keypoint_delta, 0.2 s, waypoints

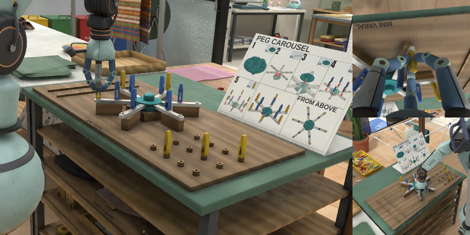R -205 363 1289, -2 100 7, -9 -7 99, 9, tips 0 -9 145, 13 8 147, -12 7 147. Base. Camera 1302, 3 32 95, 100 -8 0

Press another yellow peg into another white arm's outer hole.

R500507500499500508500501490t500511494i478490486m522490486
